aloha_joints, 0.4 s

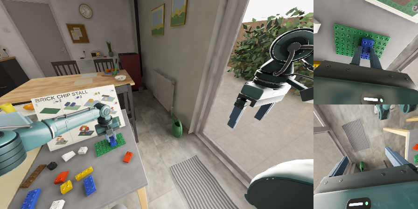R joints 30 111 -7 126 -60 98 -149, 274 -382 315, 0 0 -100, 0 100 0, 110. L joints 82 13 -101 54 91 -75 -122, 586 103 37, 1 1 -100, 28 -96 0, 24. Torso joints 369. Base. Camera 115 -27 538, 80 -25 -54, -30 -95 0
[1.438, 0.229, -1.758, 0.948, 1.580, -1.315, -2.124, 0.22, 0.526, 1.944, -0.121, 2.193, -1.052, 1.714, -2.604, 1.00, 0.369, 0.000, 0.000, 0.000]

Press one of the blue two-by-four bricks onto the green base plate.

[1.435, 0.227, -1.757, 0.944, 1.579, -1.314, -2.126, 0.36, 0.527, 1.944, -0.122, 2.194, -1.052, 1.713, -2.603, 1.00, 0.370, 0.000, 0.000, 0.000]
